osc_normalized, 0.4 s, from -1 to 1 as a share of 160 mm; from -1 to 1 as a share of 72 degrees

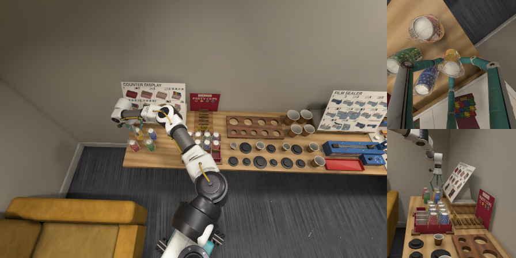R 687 -405 85, 0 0 -100, 77 -64 0, 42, tips 0 -27 199, 24 14 200, -24 14 200. Base. Head -59 60. Camera 12 -67 1213, 26 -43 -86, -86 -52 0

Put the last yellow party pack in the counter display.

[-0.003, 0.004, 0.037, 0.000, 0.000, 0.000, 0.70, 0.000, 0.047, -0.015, -0.067, -0.033, -0.021, 0.067, -0.039, -0.022, 0.000, 0.000, 0.000, 0.000, 0.000]
